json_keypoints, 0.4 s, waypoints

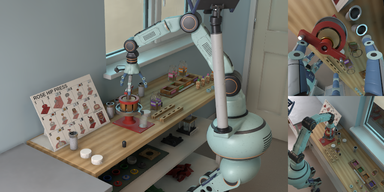R 480 170 206, 0 -1 -100, 44 -90 1, 142, tips 0 -81 147, 71 41 147, -71 41 147. Base. Camera -818 1816 1041, 55 -74 -39, -80 -60 1
{"arm": {"points": [480.6, 171.2, 325.7, 444.5, 242.7, 205.1, 516.4, 97.4, 206.4], "thumb": [0.0, -81.3, 146.7], "index": [71.3, 41.2, 147.0], "middle": [-71.3, 41.2, 146.9]}, "base": [0.0, 0.0, 0.000]}

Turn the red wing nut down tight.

{"arm": {"points": [481.1, 172.1, 325.8, 446.2, 244.4, 205.3, 518.0, 99.0, 206.3], "thumb": [0.0, -83.4, 146.7], "index": [71.2, 41.3, 147.1], "middle": [-71.2, 41.3, 147.0]}, "base": [0.1, -0.3, 0.000]}
